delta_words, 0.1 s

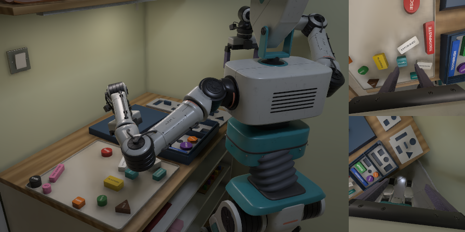R 302 429 1369, 0 100 0, 94 0 33, 128. L -134 648 1007, 21 97 -11, 53 -2 85, 54. Base. Camera 1523, 1 42 91, 100 -2 0

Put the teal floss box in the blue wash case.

R right 0 tipaway 0 L left 10 down 16 near 13 tipnear 1 B500500500
